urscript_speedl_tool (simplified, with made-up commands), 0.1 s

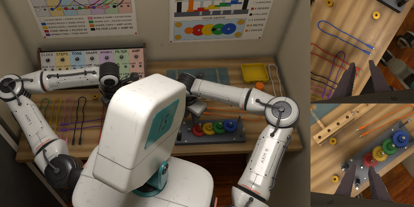R 107 1055 664, 14 98 15, 73 0 -68, 33. L -165 1030 650, 0 100 0, 61 0 -79, 36. Base. Camera 1178, -2 82 57, 100 3 0

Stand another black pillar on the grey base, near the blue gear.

right: speedl(in_tool([0.222, 0.028, 0.076, 0.00, 0.00, 0.00]), a=5)
right: rq_move(188)
left: speedl(in_tool([0.000, 0.000, 0.000, 0.00, 0.00, 0.00]), a=5)
left: rq_move(184)
set_base([0.000, 0.000, 0.00])
